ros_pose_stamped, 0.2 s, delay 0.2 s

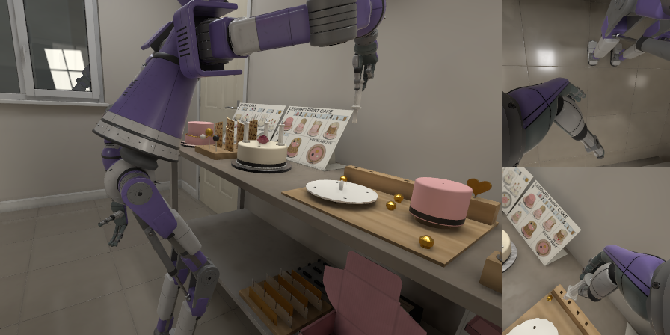R 504 -333 1146, 1 -1 -100, 93 36 0, 13, tips 15 33 125, 24 60 125, 6 61 125, -10 43 56. L -192 225 534, -69 -60 -40, -40 -14 91, 96, tips 15 12 123, 21 -106 124, 4 -106 125, -13 -107 122. Base. Camera -303 -889 1079, 56 79 -24, 82 -57 6
right_pose: {position: {x: 0.5038, y: -0.3326, z: 1.1459}, orientation: {x: 0.568, y: 0.823, z: -0.001, w: 0.006}}
right_gripper: {position: 0.0127}
right_thumb: {thumb_x: 0.0154, thumb_y: 0.0330, thumb_z: 0.1245}
right_index: {index_x: 0.0241, index_y: 0.0601, index_z: 0.1254}
right_middle: {middle_x: 0.0059, middle_y: 0.0614, middle_z: 0.1253}
right_ring: {ring_x: -0.0102, ring_y: 0.0428, ring_z: 0.0556}
left_pose: {position: {x: -0.1919, y: 0.2248, z: 0.5339}, orientation: {x: 0.733, y: -0.403, z: -0.186, w: 0.515}}
left_gripper: {position: 0.0960}
left_thumb: {thumb_x: 0.0151, thumb_y: 0.0120, thumb_z: 0.1231}
left_index: {index_x: 0.0211, index_y: -0.1057, index_z: 0.1242}
left_middle: {middle_x: 0.0040, middle_y: -0.1062, middle_z: 0.1253}
left_ring: {ring_x: -0.0125, ring_y: -0.1069, ring_z: 0.1216}
base: {forward: 0.0000, left: 0.0000, turn_left: 0.000}

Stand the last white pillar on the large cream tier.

right_pose: {position: {x: 0.4551, y: -0.2113, z: 1.1452}, orientation: {x: 0.404, y: 0.915, z: 0.001, w: 0.000}}
right_gripper: {position: 0.0000}
right_thumb: {thumb_x: 0.0162, thumb_y: 0.0446, thumb_z: 0.1213}
right_index: {index_x: 0.0231, index_y: 0.0551, index_z: 0.1240}
right_middle: {middle_x: 0.0057, middle_y: 0.0545, middle_z: 0.1225}
right_ring: {ring_x: -0.0102, ring_y: 0.0419, ring_z: 0.0563}
left_pose: {position: {x: -0.1917, y: 0.2248, z: 0.5338}, orientation: {x: 0.734, y: -0.404, z: -0.185, w: 0.514}}
